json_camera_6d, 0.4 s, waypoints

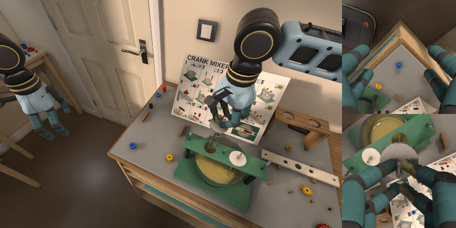R 146 12 436, 2 64 77, -59 -61 53, 2, tips 19 -9 130, 19 9 130, -19 7 130, -19 -4 130. L -328 24 474, 0 64 77, -34 -72 60, 73, tips 19 45 131, 19 -45 131, -19 -45 131, -19 44 131. Base. Head 0 50. Camera 1501, 0 -64 -77
{"right": {"position": [0.146, 0.012, 0.436], "rotation": [-0.809, 0.463, -0.362, -0.588, -0.614, 0.526], "gripper": 0.002, "thumb": [0.019, -0.009, 0.130], "index": [0.019, 0.009, 0.130], "middle": [-0.019, 0.007, 0.130], "ring": [-0.019, -0.004, 0.130]}, "left": {"position": [-0.328, 0.024, 0.474], "rotation": [-0.941, 0.258, -0.217, -0.337, -0.724, 0.602], "gripper": 0.073, "thumb": [0.019, 0.045, 0.131], "index": [0.019, -0.045, 0.131], "middle": [-0.019, -0.045, 0.131], "ring": [-0.019, 0.044, 0.131]}, "base": [0.000, 0.000, 0.000], "head": [0.002, 0.873]}

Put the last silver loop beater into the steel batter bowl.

{"right": {"position": [0.146, 0.018, 0.443], "rotation": [-0.808, 0.464, -0.363, -0.589, -0.615, 0.525], "gripper": 0.000, "thumb": [0.019, 0.000, 0.126], "index": [0.019, -0.005, 0.123], "middle": [-0.019, -0.006, 0.123], "ring": [-0.019, 0.011, 0.122]}, "left": {"position": [-0.328, 0.024, 0.474], "rotation": [-0.944, 0.253, -0.214, -0.331, -0.726, 0.603], "gripper": 0.074, "thumb": [0.019, 0.045, 0.131], "index": [0.019, -0.046, 0.131], "middle": [-0.019, -0.046, 0.131], "ring": [-0.019, 0.045, 0.131]}, "base": [0.000, 0.000, 0.000], "head": [0.003, 0.873]}
